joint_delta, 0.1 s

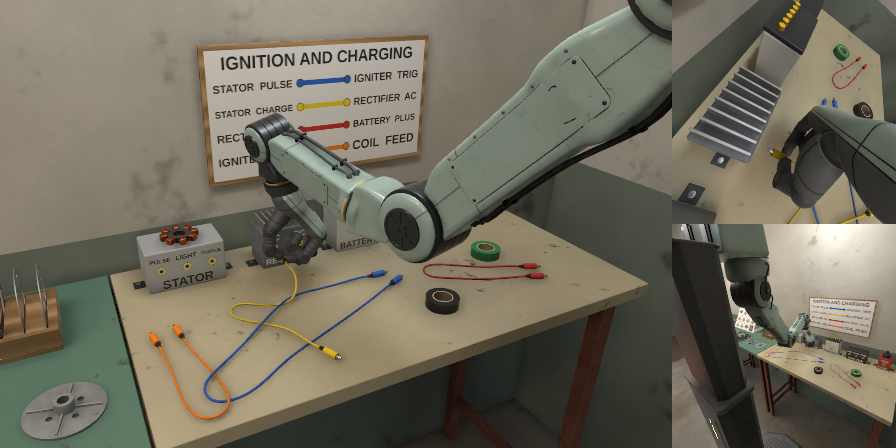R joints -14 35 68 -13 -108 113, 687 121 38, 10 39 -91, -19 -90 -40, 0, tips 23 45 127, 25 68 130, 8 54 77, -13 51 68. Torso joints 675. Base. Camera -187 502 562, 79 -45 -42, -49 -87 1

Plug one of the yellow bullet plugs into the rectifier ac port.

R514553404526499480501t503523485i505478484m500500500r500500500 B500500500
